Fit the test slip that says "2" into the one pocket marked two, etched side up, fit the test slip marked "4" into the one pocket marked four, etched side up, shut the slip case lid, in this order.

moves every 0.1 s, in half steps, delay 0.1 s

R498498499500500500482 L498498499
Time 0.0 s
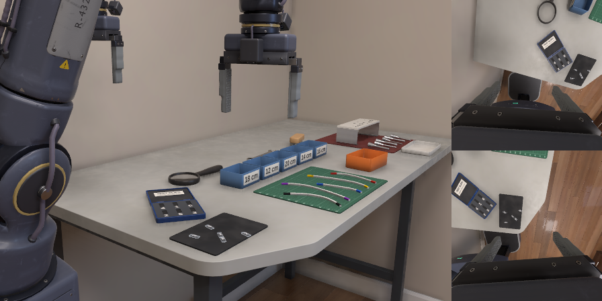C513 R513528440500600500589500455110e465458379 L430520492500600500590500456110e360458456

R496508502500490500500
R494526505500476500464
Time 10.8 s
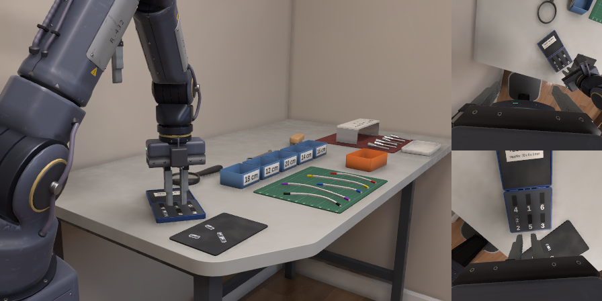C513 R477578465500600500597500526017e468465411 L430520492500600500590500456110e360458456

R576500421498504499500
R568506428
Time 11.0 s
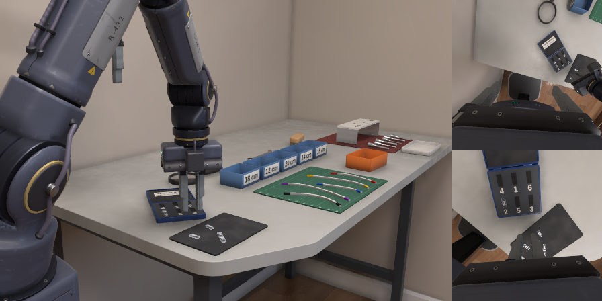C513 R485578457500600500597500525017e471464405 L430520492500600500590500456110e360458456

R562516436500502500500
R545522454500502500500
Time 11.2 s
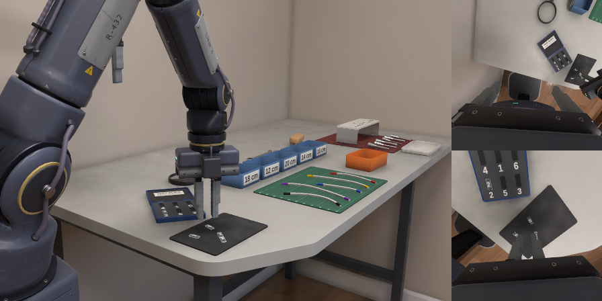C513 R493580449500600500597500524017e472463400 L430520492500600500590500456110e360458456

R528522471
R512518484498502499500
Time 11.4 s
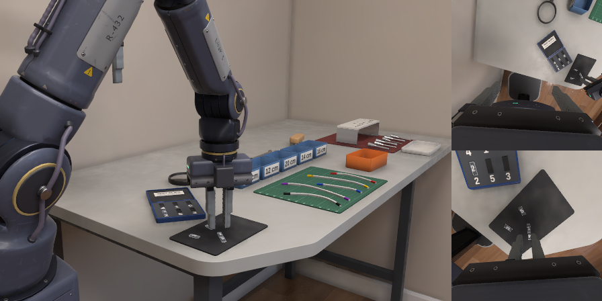C513 R497582445500600500597500523017e475464398 L430520492500600500590500456110e360458456

R502510494
R498504499
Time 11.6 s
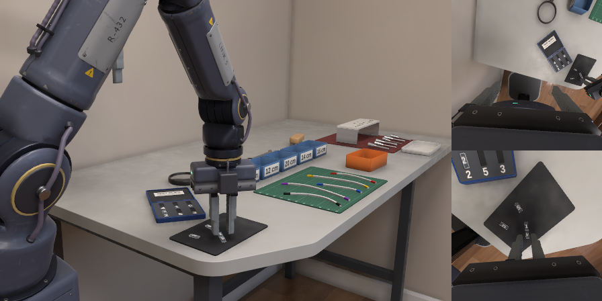C513 R498584443500600500597500523017e476465399 L430520492500600500590500456110e360458456

hold
hold
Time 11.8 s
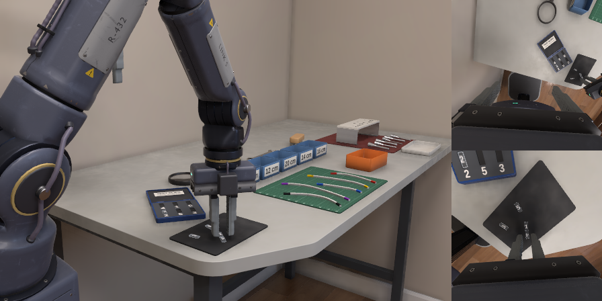C513 R498585443500600500597500522017e476465399 L430520492500600500590500456110e360458456

hold
R500506500
R500514500
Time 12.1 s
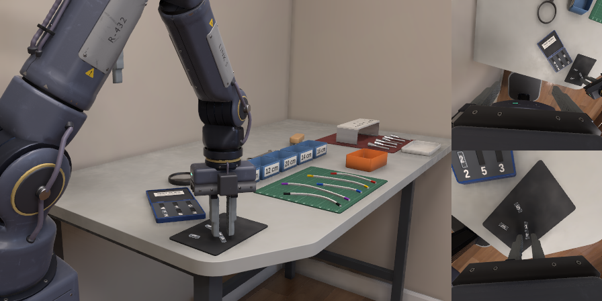C513 R499585443500600500597500522017e476465399 L430520492500600500590500456110e360458456

R500514500
R498508499
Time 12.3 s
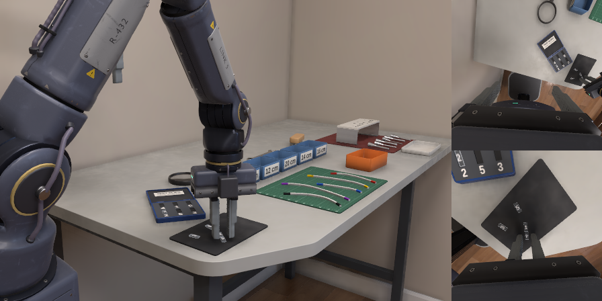C513 R499586443500600499597500522017e477466400 L430520492500600500590500456110e360458456

hold
hold
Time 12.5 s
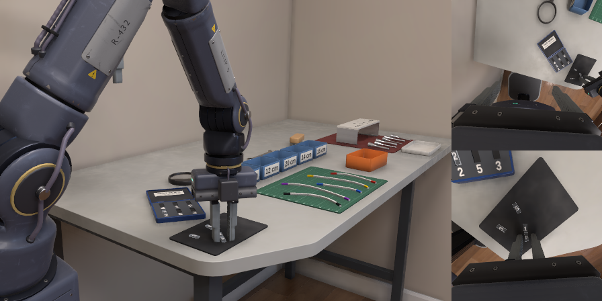C513 R499587444500600500597500522017e477466401 L430520492500600500590500456110e360458456

R498498499500500500491
hold
hold
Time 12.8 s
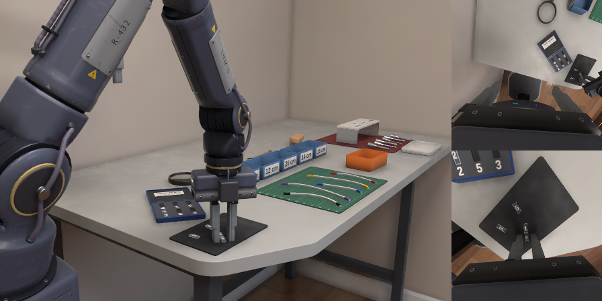C513 R499587443500600500597500522017e477466401 L430520492500600500590500456110e360458456

hold
R498498499500500500497
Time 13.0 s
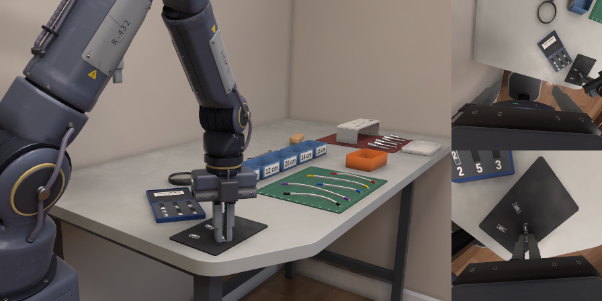C513 R499587443500600499597500522007e477466401 L430520492500600500590500456110e360458456

hold
hold
